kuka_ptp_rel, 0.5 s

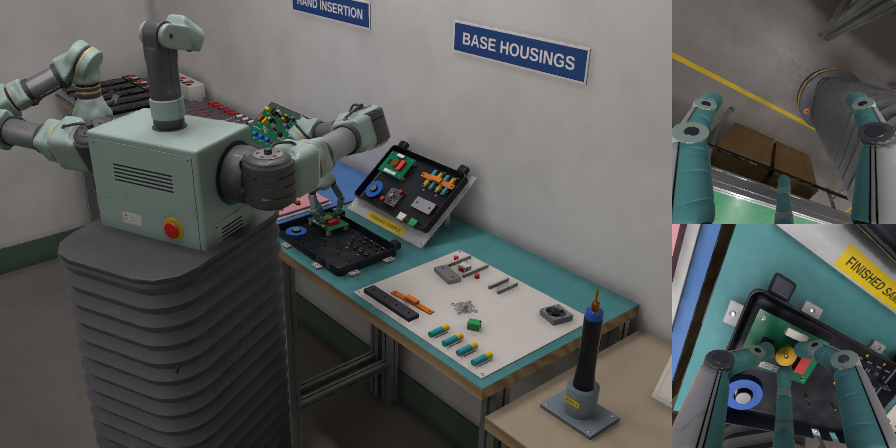R joints 91 8 -110 78 -122 92 -18, 556 -38 825, 11 -16 -98, -47 -88 9, 28, tips 0 -22 146, 20 11 147, -19 11 147. L joints 113 97 -79 138 -128 151 -72, 219 422 1041, 0 0 -100, 56 -83 0, 142, tips 0 82 147, 71 -41 147, -71 -41 147. Torso joints 329. Base. Camera -1076 -988 1711, 78 44 -44, 48 -88 -2

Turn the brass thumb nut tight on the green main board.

R: GRIP(5.8)
R: SET_thumb({thumb_x 0.0, thumb_y 9.2, thumb_z 0.2})
R: SET_index({index_x -2.6, index_y -1.0, index_z 0.1})
R: SET_middle({middle_x 6.2, middle_y -4.0, middle_z -0.2})
